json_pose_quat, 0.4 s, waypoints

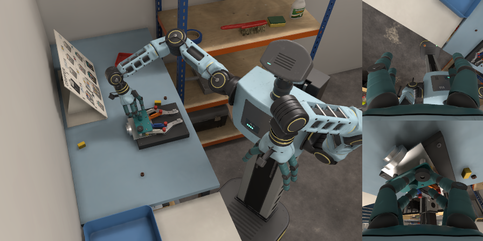R 269 -547 97, -20 37 -91, -87 -50 -1, 26, tips 19 -21 131, 19 21 131, -19 20 131, -19 -19 131. L 412 166 532, 0 0 -100, 0 -100 0, 112, tips 19 66 131, 19 -66 131, -19 -66 131, -19 66 131. Base. Camera 996 350 1375, -49 -43 -76, -67 74 2
{"right": {"position": [0.269, -0.547, 0.097], "rotation": [0.111, -0.847, 0.488, 0.183], "gripper": 0.026, "thumb": [0.019, -0.021, 0.131], "index": [0.019, 0.021, 0.131], "middle": [-0.019, 0.020, 0.131], "ring": [-0.019, -0.019, 0.131]}, "left": {"position": [0.412, 0.166, 0.532], "rotation": [0.000, -1.000, -0.001, 0.001], "gripper": 0.112, "thumb": [0.019, 0.066, 0.131], "index": [0.019, -0.066, 0.131], "middle": [-0.019, -0.066, 0.131], "ring": [-0.019, 0.066, 0.131]}, "base": [0.000, 0.000, 0.000]}

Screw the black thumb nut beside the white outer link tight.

{"right": {"position": [0.265, -0.549, 0.096], "rotation": [0.084, -0.902, 0.374, 0.197], "gripper": 0.007, "thumb": [0.019, -0.004, 0.125], "index": [0.019, -0.004, 0.121], "middle": [-0.019, -0.005, 0.121], "ring": [-0.019, 0.005, 0.121]}}
